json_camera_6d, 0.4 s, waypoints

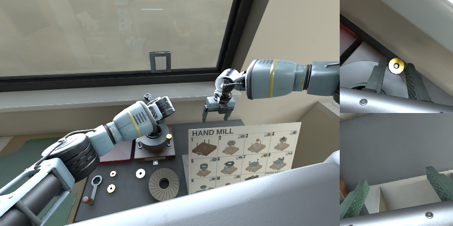R 217 29 641, 1 72 70, 100 -7 6, 97. L -85 25 702, -30 21 93, 86 -36 36, 32. Base. Head -12 45. Camera 1434, 0 -71 -71
{"right": {"position": [0.217, 0.029, 0.641], "rotation": [-0.092, -0.694, 0.715, 0.996, -0.074, 0.057], "gripper": 0.097}, "left": {"position": [-0.085, 0.025, 0.702], "rotation": [-0.413, -0.908, 0.071, 0.861, -0.364, 0.356], "gripper": 0.032}, "base": [0.000, 0.000, 0.000], "head": [-0.210, 0.785]}

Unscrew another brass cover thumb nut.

{"right": {"position": [0.217, 0.029, 0.640], "rotation": [-0.092, -0.694, 0.714, 0.996, -0.074, 0.057], "gripper": 0.097}, "left": {"position": [-0.087, 0.025, 0.702], "rotation": [-0.328, -0.939, 0.102, 0.915, -0.289, 0.282], "gripper": 0.032}, "base": [0.000, 0.000, 0.000], "head": [-0.208, 0.785]}
